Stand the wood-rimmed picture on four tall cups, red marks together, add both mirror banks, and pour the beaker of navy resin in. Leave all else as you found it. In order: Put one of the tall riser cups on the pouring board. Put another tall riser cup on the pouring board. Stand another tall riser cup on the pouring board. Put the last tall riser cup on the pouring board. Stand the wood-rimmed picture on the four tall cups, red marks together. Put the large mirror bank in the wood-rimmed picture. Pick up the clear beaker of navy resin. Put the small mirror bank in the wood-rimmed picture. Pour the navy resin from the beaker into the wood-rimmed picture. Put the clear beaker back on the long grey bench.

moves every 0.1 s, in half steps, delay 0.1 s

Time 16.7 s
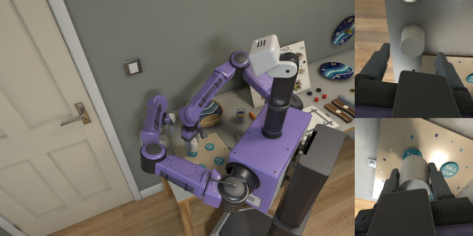C543 R496735447500600500561500579051e557652498 L459733466500600500597500525083e462671382

R497526500 L498538501500500500486
R496540501 L497562502
R494546502 L495574504e500542507
R496542501 L497568502
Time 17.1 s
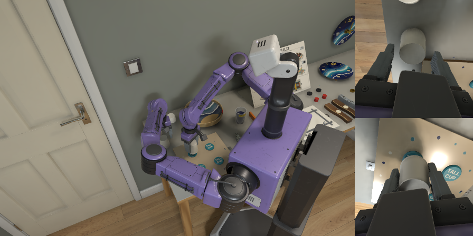C543 R496741447500600500561500579051e555655497 L459742466500600500597500525069e462675383

R497532500 L500552503
R500524500 L501528502
R502520499e497514502
R502514499e498514504
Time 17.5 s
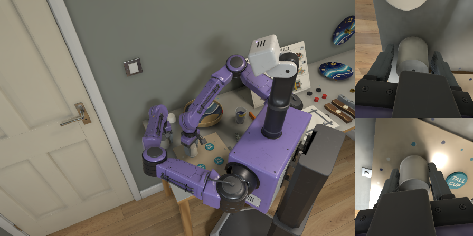C543 R495746447500600500561500579051e554657497 L459749467500600500597500525069e463679384

hold
L500500500
L500500500500500500480
hold
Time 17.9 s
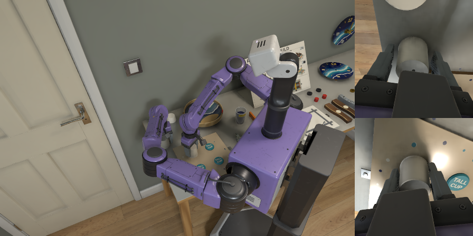C543 R495747447500600500561500579052e554659498 L459749467500600500597500525054e463679384

hold
hold
R501500502500500500516
hold
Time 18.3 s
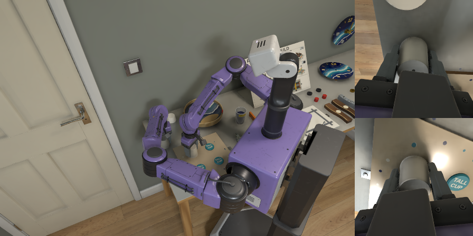C543 R495747447500600500561500579068e554659498 L458749467500600500597500525051e463679384

R500500500
hold
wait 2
R500486500 L502484499
R500468500 L502462499
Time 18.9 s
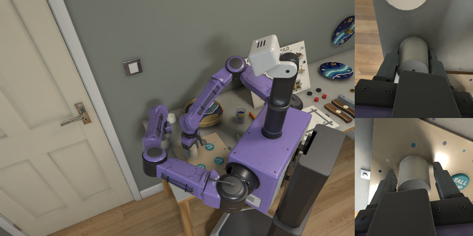C543 R495747447500600500561500579068e554658498 L459749467500600500597500525051e463678384

R500442500 L500430500
R502422499e519462499 L500404500e501456494
R502410499e523460498 L500388500e501452494
R500408500e522460496 L500388500e505452496
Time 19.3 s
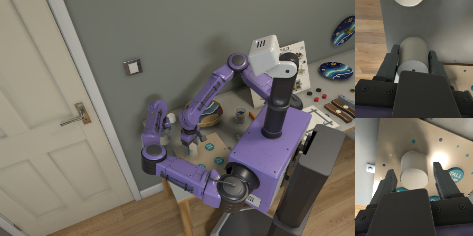C543 R495736447500600500561500579068e557652498 L458736467500600500597500525051e463671383

R500424500e518466494 L500406500
R500444500e514474495 L500432500
R500470500 L502462499
R500486500
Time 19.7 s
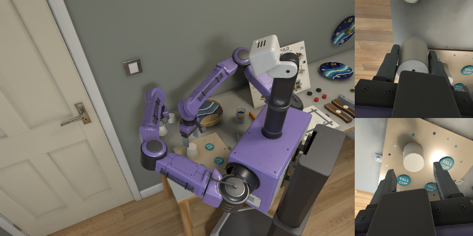C543 R496724447500600500561500579068e560647497 L459721467500600500597500525051e464665383

L500496500
hold
hold
B500500501
B500500509
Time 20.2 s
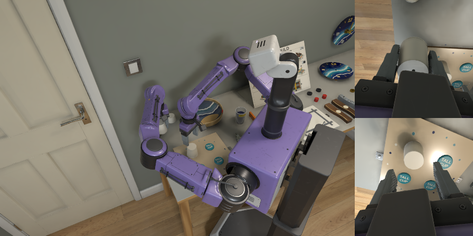C543 R495723447500600500561500579068e560647497 L459719467500600500597500525051e464665383

B500500525
R499500498 L498500497 B501500543
R496500495 B501500557
L495500494 B501500564
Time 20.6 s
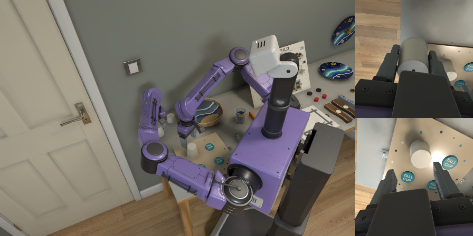C543 R490723440500600500554500584068e547647494 L452719456500600500594500534051e465665370

B500500566
R502500499500498500500 B501500562
B501500553
R501500502 B500500539
